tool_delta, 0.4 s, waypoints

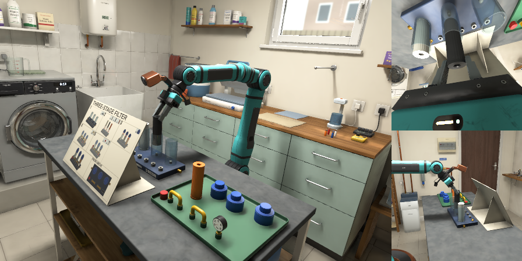R -143 303 1076, -46 80 -38, 64 0 -77, 40. Base. Camera 1378, 2 31 95, 100 -7 0

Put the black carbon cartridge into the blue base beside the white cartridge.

R531500540500500500490 B500500500
